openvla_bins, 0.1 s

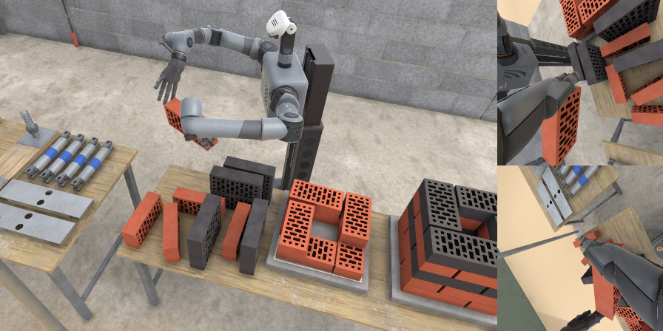R -337 -326 1428, -1 74 -67, -37 62 69, 26, tips 58 103 74, 33 142 97, 6 148 107, -23 153 85. L -235 -103 1362, -64 30 71, -76 -10 -65, 28, tips 58 -103 74, 33 -142 96, 6 -153 101, -22 -144 97. Base. Camera 1455, 5 -69 -72

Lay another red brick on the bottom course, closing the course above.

128 128 128 128 128 128 67 128 128 128 128 128 128 128 128 128 128 128 128 128 128 128 128 128 128 73 128 128 128 128 128 128 128 128 128 128 128 128 128 128 126
